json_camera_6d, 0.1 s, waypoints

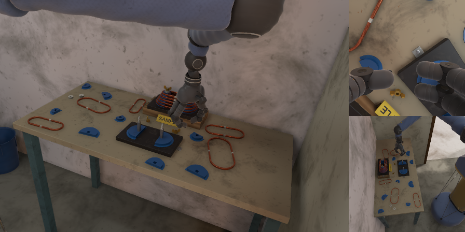R 50 31 1108, -9 85 51, -88 17 -44, 26, tips 0 -28 159, 15 21 160, -15 21 160. Base. Camera 702, 9 -86 -51
{"arm": {"position": [0.050, 0.031, 1.108], "rotation": [0.462, 0.492, -0.738, -0.882, 0.170, -0.439], "gripper": 0.026, "thumb": [0.000, -0.028, 0.159], "index": [0.015, 0.021, 0.160], "middle": [-0.015, 0.021, 0.160]}, "base": [0.000, 0.000, 0.000]}

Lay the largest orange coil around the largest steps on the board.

{"arm": {"position": [0.107, 0.060, 1.108], "rotation": [0.295, 0.517, -0.804, -0.952, 0.086, -0.294], "gripper": 0.020, "thumb": [0.000, -0.023, 0.159], "index": [0.015, 0.019, 0.160], "middle": [-0.015, 0.019, 0.160]}, "base": [0.000, 0.000, 0.000]}
